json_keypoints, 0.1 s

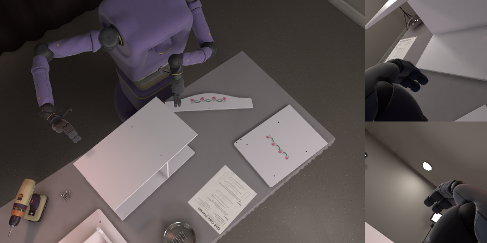R 487 -657 323, 87 8 -49, 49 2 87, 83, tips 17 -11 104, 26 92 107, 7 92 107. L 490 -119 139, -1 0 -100, -90 44 1, 83, tips 17 11 104, 26 -92 107, 7 -92 107. Camera 1208 -666 1641, -34 29 -89, 61 79 2
{"right": {"points": [383.1, -666.9, 382.1, 462.0, -658.2, 278.6, 512.3, -656.0, 368.0], "thumb": [16.7, -10.9, 104.2], "index": [26.3, 91.8, 106.6], "middle": [7.2, 91.8, 106.6]}, "left": {"points": [490.9, -118.7, 258.7, 443.6, -96.1, 139.2, 535.7, -141.3, 138.2], "thumb": [16.8, 10.8, 104.2], "index": [26.3, -91.8, 106.5], "middle": [7.2, -91.8, 106.5]}}

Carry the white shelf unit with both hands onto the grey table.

{"right": {"points": [382.2, -667.2, 362.3, 461.2, -658.6, 258.7, 511.5, -656.2, 348.1], "index": [26.3, 91.7, 106.6], "middle": [7.2, 91.7, 106.6]}, "left": {"points": [489.9, -118.8, 238.3, 442.6, -96.1, 118.8, 534.7, -141.3, 117.8]}}
